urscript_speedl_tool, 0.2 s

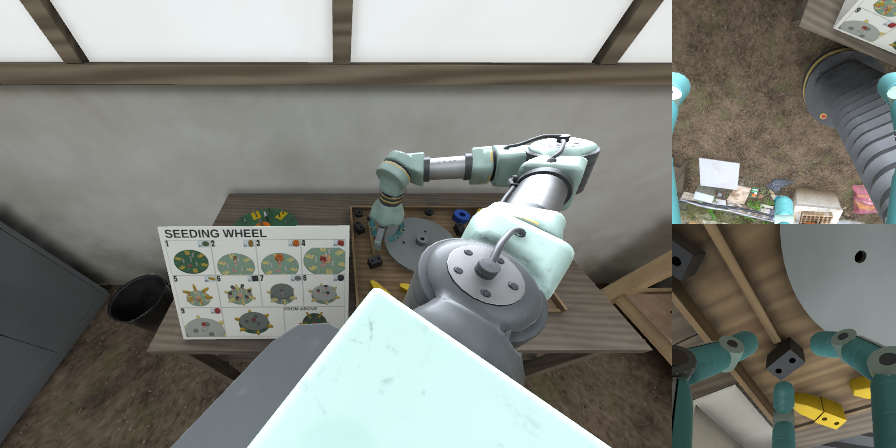R 142 532 448, -1 100 -4, 58 -3 -82, 46, tips 0 -31 146, 26 16 146, -27 15 147. L -484 234 76, 0 100 0, 64 0 77, 142, tips 0 82 147, 71 -41 147, -71 -41 147. Base. Head -50 46. Camera 1443, 0 72 69, 100 0 0

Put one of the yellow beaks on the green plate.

speedl(in_tool([0.215, 0.173, 0.004, 0.03, 0.03, 0.29]), a=5) # right
rq_move(173) # right
set_thumb([0.000, 0.000, 0.000]) # right
set_index([0.000, 0.000, 0.000]) # right
set_middle([0.000, 0.000, 0.000]) # right
speedl(in_tool([-0.002, 0.001, 0.000, 0.00, 0.00, 0.00]), a=5) # left
rq_move(0) # left
set_thumb([0.000, 0.000, 0.000]) # left
set_index([0.000, 0.000, 0.000]) # left
set_middle([0.000, 0.000, 0.000]) # left
set_base([0.000, 0.000, 0.00])
set_head([0.00, 0.00])
